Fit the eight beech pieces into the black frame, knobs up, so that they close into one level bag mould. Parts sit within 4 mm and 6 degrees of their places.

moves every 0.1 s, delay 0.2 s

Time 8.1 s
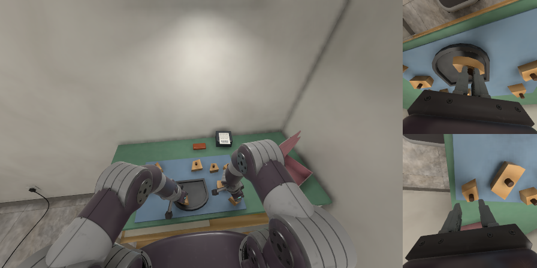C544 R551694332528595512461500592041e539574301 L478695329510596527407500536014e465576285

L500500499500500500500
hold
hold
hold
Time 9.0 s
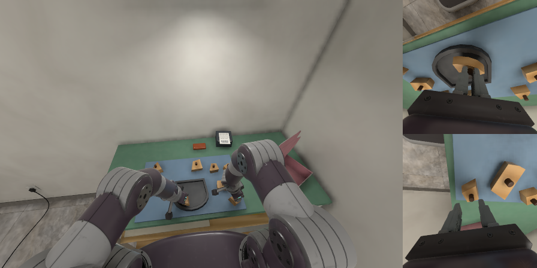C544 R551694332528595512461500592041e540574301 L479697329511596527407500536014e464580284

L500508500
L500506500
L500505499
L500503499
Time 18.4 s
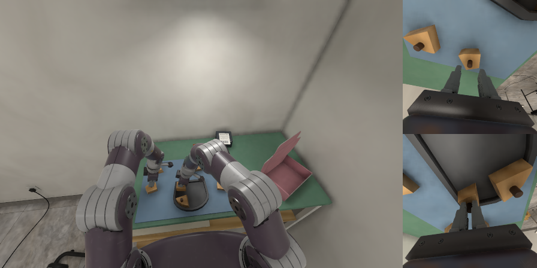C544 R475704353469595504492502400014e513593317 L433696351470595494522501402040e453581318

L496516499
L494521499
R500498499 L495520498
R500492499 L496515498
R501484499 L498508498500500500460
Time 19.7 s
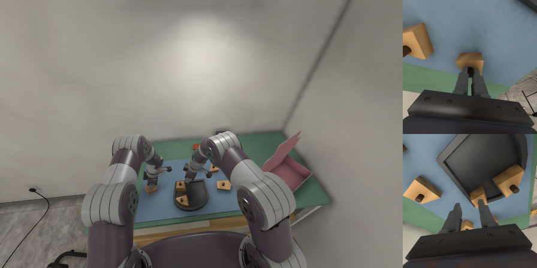C544 R488694359470595510474502403040e522583317 L430706351470595494522501402014e450590321

R566500524501525500500 L501468499500501501500
R566501524501525500500 L501459499500503501500
R566501524501525500500 L503464499500506500500
R564502524500524500500 L504474499499510500500
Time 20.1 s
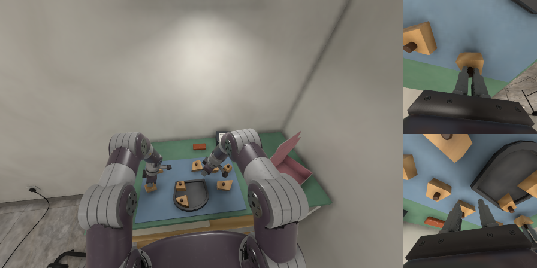C544 R515694369474594520443501418040e537583319 L430699350470595494521501402014e451584319

R557502522500522499500 L506486499499514500500
R548502518501519499500 L507495499500518500500
R534501512501513499500 L509499499500523500500
R520499506501508499500 L511499497500528500500
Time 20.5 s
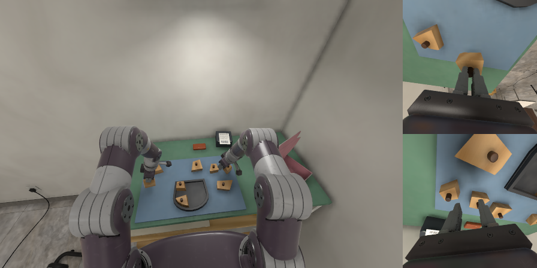C544 R543695380482594528417501445040e552585324 L432688350469595499504500400014e452574313

R509499502 L514499498500532500500
L516500497500536499500
R500500499500500500500 L516499498500539499500
R500500499 L517499497500540500500
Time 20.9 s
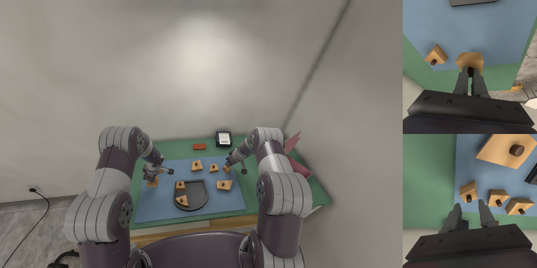C544 R550695383485594531412501453040e555585325 L436688350470595510469500405014e454572311

R500499499 L518500497500540500500
Re500496506 L519500496500540500500
L519499496500541500500
L519499496500541499500
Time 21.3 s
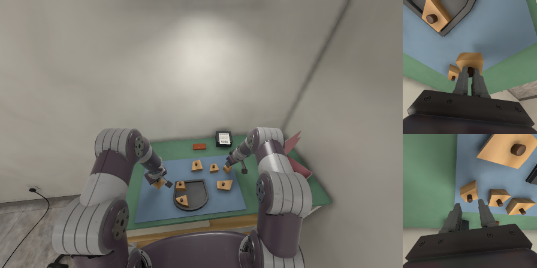C544 R551695383485594530412501453040e555585325 L444688350481595525422500437014e455570306

L519500495499541499500
L519500494500541500500
L519499495500541500500
L519499494500541500500
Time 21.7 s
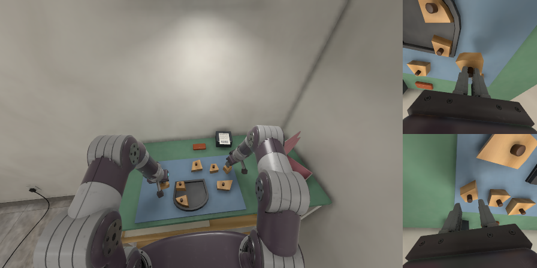C544 R551695383485594530412501453040e555584327 L453688348500595531400500500014e454571300

L519499493500540499500
L519499493500540499500
L518499493500540500500
L518499493500540500500
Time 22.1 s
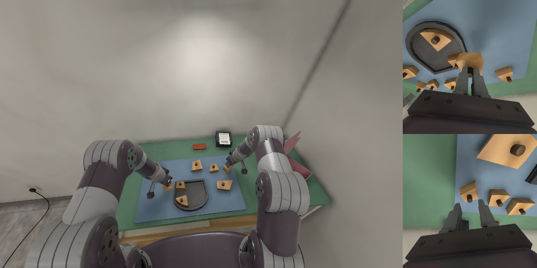C544 R551695383485594530412501453040e555584327 L460688346515595527414500550014e453572298

L517499493500539499500
L516498493500537499500
L514499493500534499500
L512499494500530499500
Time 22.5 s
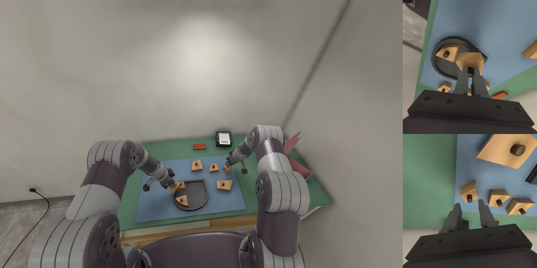C544 R551695383485594530412501453040e555584327 L468688344528595513456500590014e453574300

L510499494501525500500
L508499495501521500500
L506500496500516500500
L505502497500512500500
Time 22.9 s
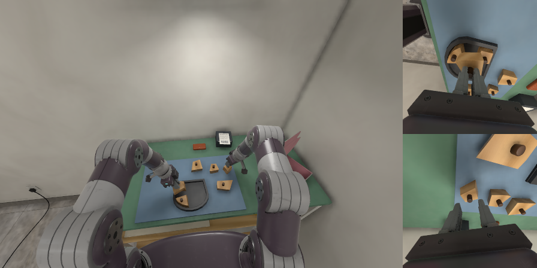C544 R551695383485594530412501453040e555584326 L473688342531595500500500600014e455576303

L503507498500507500500
L501512498500504499500
L500512499
L499510499
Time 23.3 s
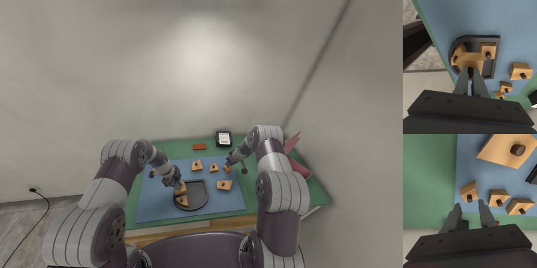C544 R551695383485594530412501453040e555584327 L476690341530595494519500598014e457578305

hold
L500501498
hold
L500499499
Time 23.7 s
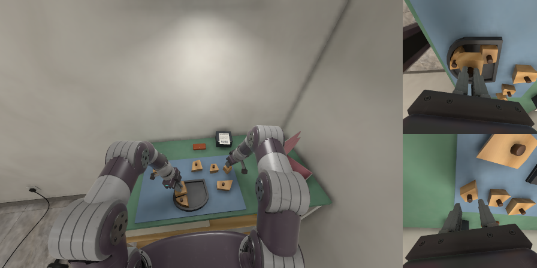C544 R551695383485594530412501453040e555584326 L476694341531595494520500598014e457581306

hold
L498502499
L497505499
L497508499
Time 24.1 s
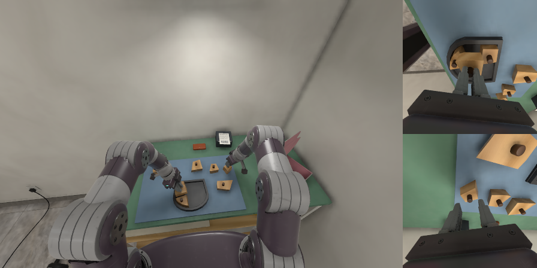C544 R551695383485594530412501453040e555584326 L476694341531595494520500598014e457581306

L498511499
L499513499
L500514499
L500511499
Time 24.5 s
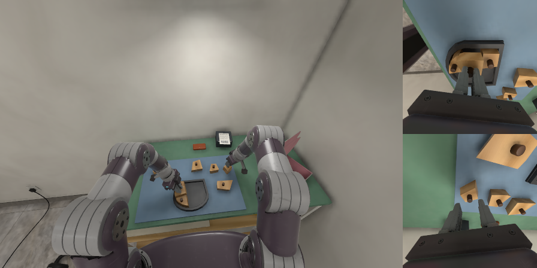C544 R551695383485594530412501453040e555584326 L475699340531595494520500598014e456585308

L499508499
L499505499
L499504499
hold
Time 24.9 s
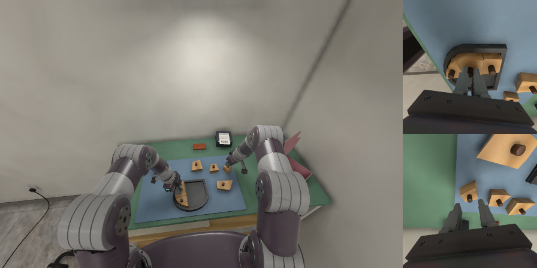C544 R551695383485594530412501453040e555584326 L475703340531595494520500598014e456588309

hold
hold
R498507501 L500500499500500500526
R497516503
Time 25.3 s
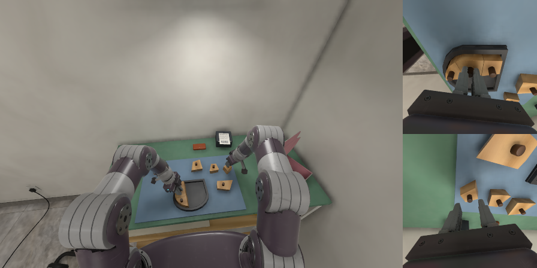C544 R551695383485594530412501453040e555584327 L475704341531595494520500598014e456589310

R497521505
R497519505 L499498499
R497514504 L500491499
R498508502501500500460 L500484499
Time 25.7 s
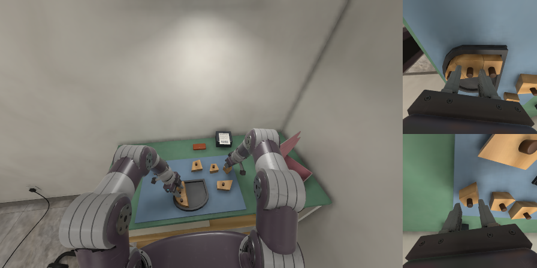C544 R550703385485594530412501453040e554592329 L475704340531595494520500598040e456589309

L499478500501499500500
L498476500500497501500
L497483502500494501500
L496493504500490501500
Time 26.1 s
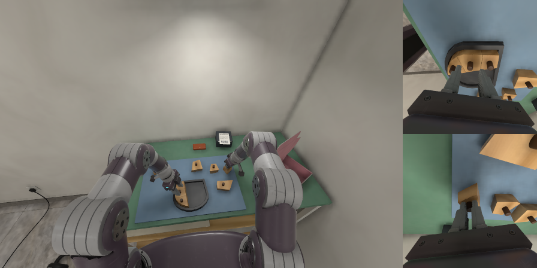C544 R549706386485594531412501453014e554594330 L474698341531595495519499598040e456585307

L494498507500485501500
R499498499 L492499509500481502500
R499491499 L490499511500476503500
R499481498 L488499513500472503500
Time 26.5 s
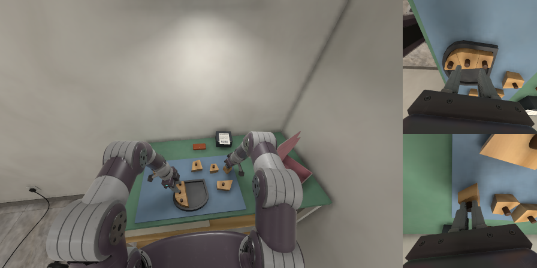C544 R549706386485594531412501453014e554594330 L472694344529596501498500600040e455581306

R495468496 L485499515499467503500
R487460491 L483500517499464504500
R472465482499500500500 L482500518498462504500
R458477473 L483499518498461503500
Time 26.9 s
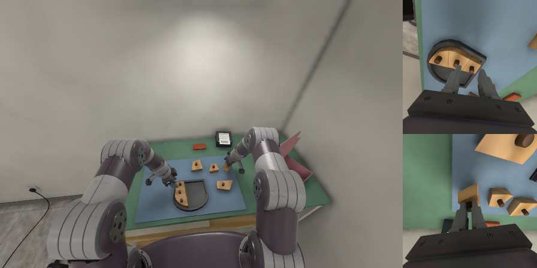C544 R548696385485594531412502453014e553588328 L467694350523597510459500591040e454580306

R447488467499501500500 L482499518499460502500
R442496463500504500500 L482499517499460501500
R442499462500514500500 L482499517499460501500
R444500463500524501500 L483499517500460501500
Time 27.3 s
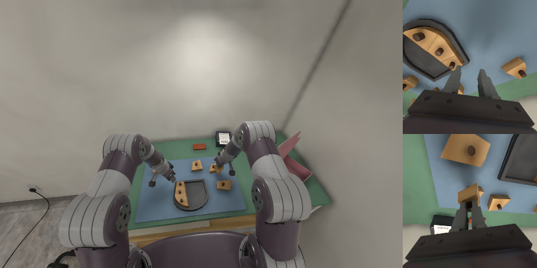C544 R530688374486594531411502455014e543576321 L460694357511598517417500555040e454579311

R450501468500529501500 L483500518501460501500
R459504473500529501500 L483500518501459500500
R475512481499521501500 L482500517502459500500
R489519490500511500500 L482499516502460501500
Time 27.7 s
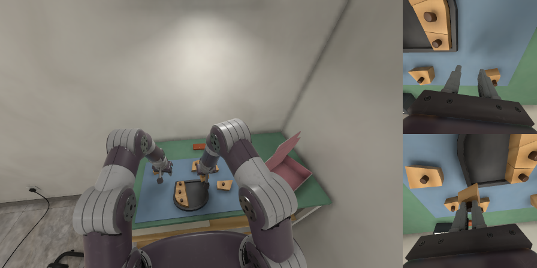C544 R508688361497594535401501487014e524571316 L453695365500598520400500501040e454579316

R498519496500504500500 L483499516503460502500
R500514498 L484499516503460502500
R501507499 L483500516503460503500
L483500515503460503500
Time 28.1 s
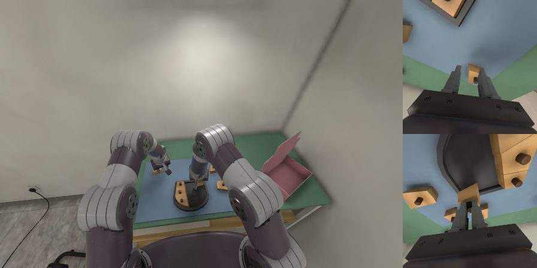C544 R503696357502594534400501503014e514578316 L444695373486597519420500440040e454584319

L484500513503463504500
L486500511503467504500
L488499510503472504500
L490499508502476504500
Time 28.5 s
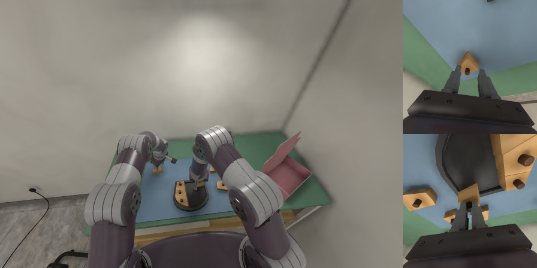C544 R503697357502594534400501503014e514578316 L437695379473596511462500408040e454592322

L492499506501481503500
L495500504500486502500
L496499503501490501500
L498499501501494501500
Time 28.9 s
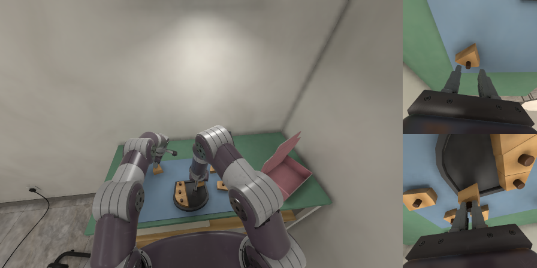C544 R503697357502594534400501503014e514578316 L434695382467594505488500401040e454597324

hold
hold
L501499499500500500500
hold
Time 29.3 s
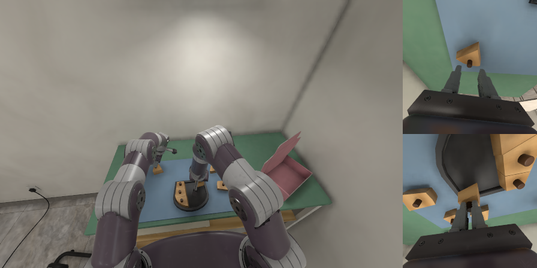C544 R503697357502594534400501503014e514578316 L433695383466594502495501400040e454600325

R501502499
R500506498 L500499499
R500509498500499500500
R501511499
R501510500
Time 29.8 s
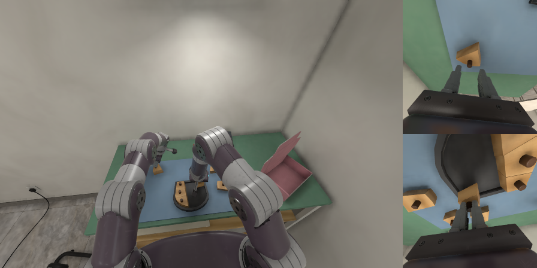C544 R503699357502594534400501503014e514579316 L433695383466594502495501400040e454600326

R502508500
R501506500
R501504500
R501502499
